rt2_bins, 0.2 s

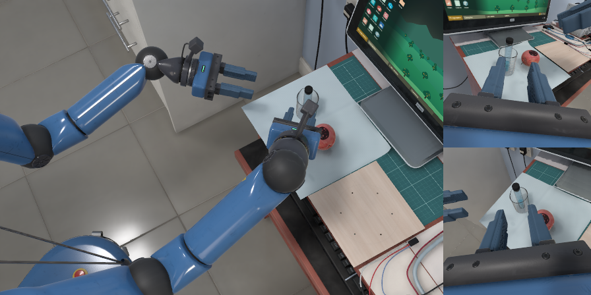R 737 -28 170, 55 60 -58, 71 -70 -5, 34. L 698 123 127, 76 -62 -19, -63 -77 -2, 36. Camera 397 -495 1188, 15 43 -89, 88 -47 -8

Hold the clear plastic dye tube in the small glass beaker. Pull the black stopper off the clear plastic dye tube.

0 148 147 119 128 120 138 163 157 116 112 115 114 131 158
